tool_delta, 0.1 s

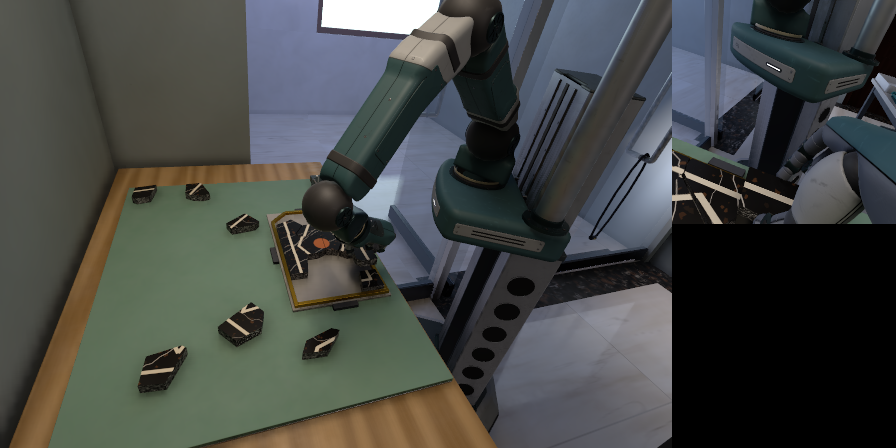R 108 448 575, -8 90 44, 97 -3 23, 24, tips 14 18 124, 15 70 125, 7 45 63. Base. Camera 515, 6 56 83, 99 -11 0

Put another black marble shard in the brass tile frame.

R500500501500501501485t501511498i502489497m500500500 B500500500
